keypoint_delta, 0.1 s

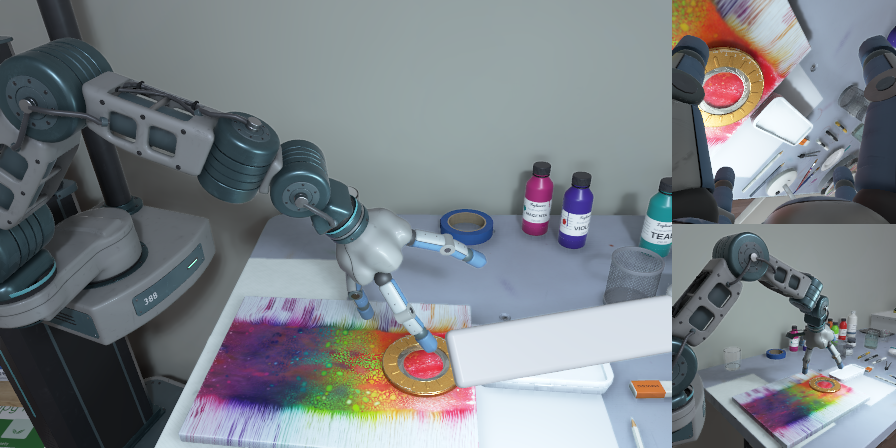R 78 489 632, 55 81 20, 83 -54 -13, 160, tips 0 -94 158, 94 0 158, 0 93 158, -94 0 157. Camera 634, -4 51 86, 100 8 0

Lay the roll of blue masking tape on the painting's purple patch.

R508493529507506468500490526t500500500i500500500m500500500r500500500
